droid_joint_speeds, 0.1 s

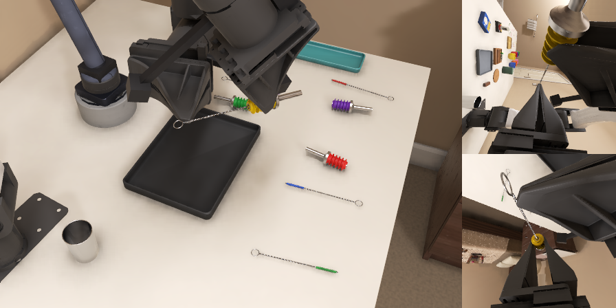R joints 41 1 86 61 86 -13, 330 -58 213, 35 41 -84, -81 58 -5, 19. L joints 66 5 144 -64 82 -90, 270 -121 213, 28 -96 9, -4 9 100, 0. Camera 509 -430 580, -34 57 -75, 86 50 -1

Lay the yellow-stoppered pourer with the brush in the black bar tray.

[0.00, 0.00, 0.00, 0.00, 0.00, 0.00, 0.88, -0.35, -0.19, 0.21, -0.01, -0.34, 0.01, 1.00]
